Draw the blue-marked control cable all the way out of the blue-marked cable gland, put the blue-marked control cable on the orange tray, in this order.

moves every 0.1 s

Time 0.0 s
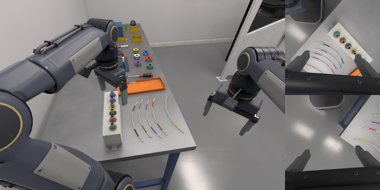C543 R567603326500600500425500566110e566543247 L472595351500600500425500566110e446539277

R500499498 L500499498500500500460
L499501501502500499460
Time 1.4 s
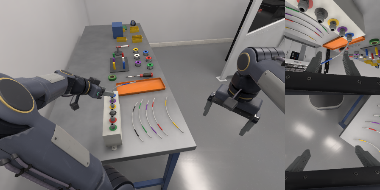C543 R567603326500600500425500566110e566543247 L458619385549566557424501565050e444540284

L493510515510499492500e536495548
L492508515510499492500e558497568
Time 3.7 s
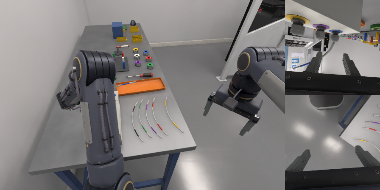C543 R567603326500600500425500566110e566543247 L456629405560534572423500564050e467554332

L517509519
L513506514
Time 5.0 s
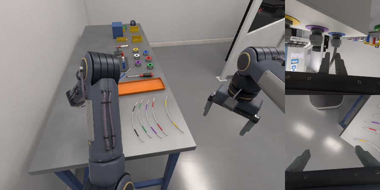C543 R567603325500600500425500566110e566543247 L461632411560534572423500564010e470556336

hold
hold
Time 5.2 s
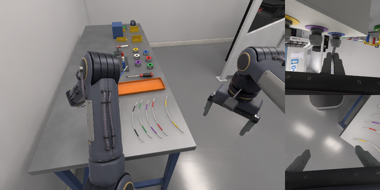C543 R567603325500600500425500566110e566543247 L461632411560534572423500563005e470556336

hold
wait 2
L500494498
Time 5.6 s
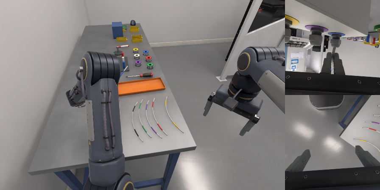C543 R567603325500600500425500566110e566543247 L461632411560534572423500564005e470556336

L500487498
L500475498e502488486
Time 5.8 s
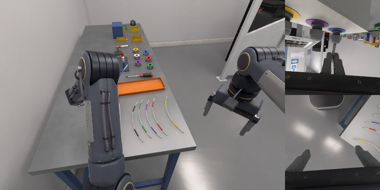C543 R567603325500600500425500566110e566543247 L461629411560535572423500564005e470555334

L500467499e501484480
L500461499e499481475
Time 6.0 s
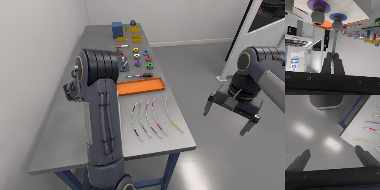C543 R567603325500600500425500566110e566543247 L461622411560535572423500563005e470551330

L499459499e496481473
L499458499501500500500e494482472
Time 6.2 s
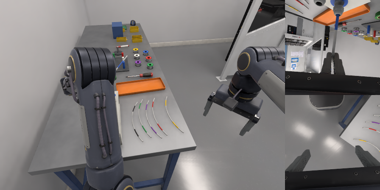C543 R567603325500600500425500566110e566543247 L460614411560534572423500563005e469548324

L499459498e492484471
L499461498e491487473
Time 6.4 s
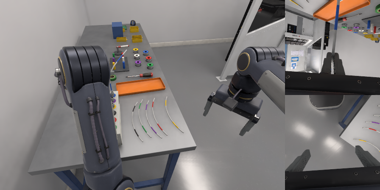C543 R567603326500600500425500566110e566543247 L460605411560534573423500563005e468544318

L500463499e491489475
L500471499
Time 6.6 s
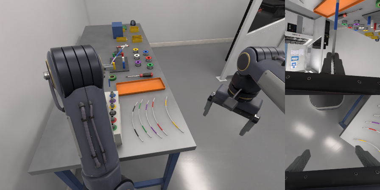C543 R567603326500600500425500566110e566543247 L460598411560534573423500563005e466542313

L500481498
L500491499
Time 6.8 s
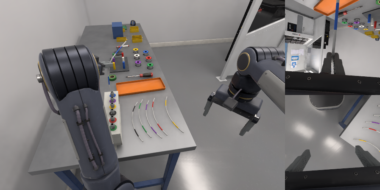C543 R567603326500600500425500566110e566543247 L460595411560534573423500563005e464541310

L500496499
hold
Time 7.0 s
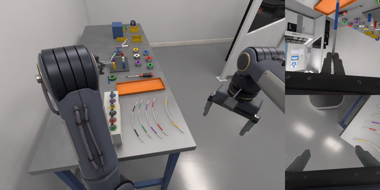C543 R567603326500600500425500566110e566543247 L460595411560534573423500563005e464541310

hold
L504501502500501503500
L508505507499502507500
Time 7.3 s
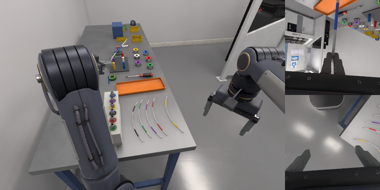C543 R567603326500600500425500566110e566543247 L460595412559535572423499564005e464541310

L515510516498505512500
L520516524497507517500
